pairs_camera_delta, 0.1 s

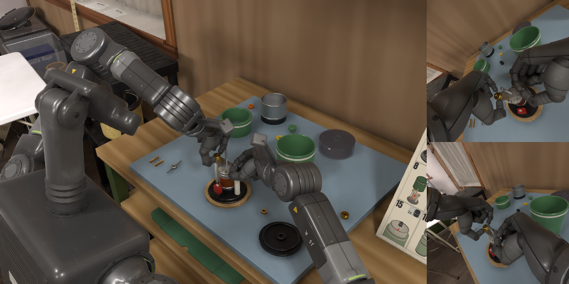R 40 65 996, -73 32 60, 35 -58 74, 0, tips 19 39 105, 19 53 106, 6 43 71, -10 41 64, -22 39 58. L 7 40 1031, 6 81 59, -51 53 -68, 11, tips 18 -29 106, 17 -66 108, 7 -44 74, -10 -40 66, -21 -39 59. Base. Camera 745, -6 -81 -59

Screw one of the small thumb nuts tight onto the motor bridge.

R: position x=+1 y=+7 z=+4 rotation rx=-0.7 ry=-0.1 rz=+0.3 grip=+1 thumb thumb_x=-2 thumb_y=-1 thumb_z=+1 index index_x=-1 index_y=+3 index_z=+2 middle middle_x=+0 middle_y=+0 middle_z=+1 ring ring_x=+0 ring_y=+0 ring_z=+0 little little_x=+0 little_y=+0 little_z=+0 | L: position x=+0 y=+0 z=+0 rotation rx=+0.0 ry=+0.0 rz=+0.1 grip=-4 thumb thumb_x=+0 thumb_y=-3 thumb_z=+0 index index_x=+1 index_y=+4 index_z=+0 middle middle_x=+0 middle_y=+0 middle_z=+0 ring ring_x=+0 ring_y=+0 ring_z=+0 little little_x=+0 little_y=+0 little_z=-1 | base forward=+0 left=+0 turn_left=+0.0
